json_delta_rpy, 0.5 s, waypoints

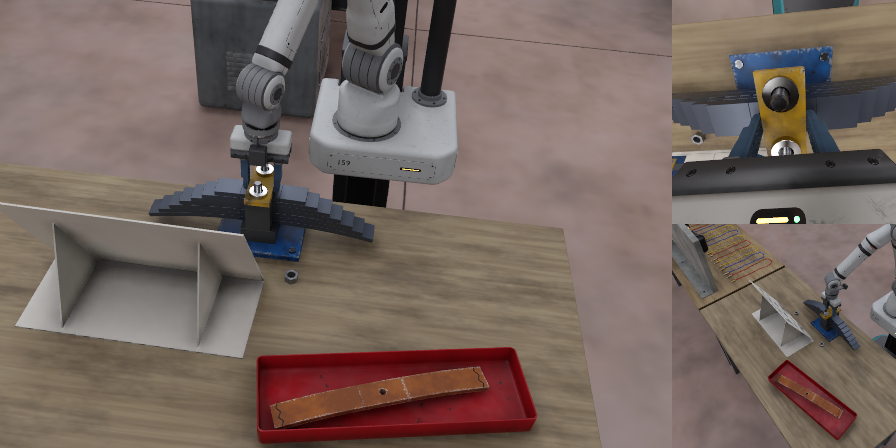R 413 -192 135, -1 0 -100, 1 100 0, 50. Base. Camera 1531 17 1059, -74 -4 -67, -10 99 6

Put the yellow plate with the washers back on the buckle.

{"arm": {"position": {"x": -0.2, "y": -0.5, "z": -3.3}, "grip": 0.57}, "base": {"forward": 0.1, "left": 0.0, "turn_left": 0.0}}
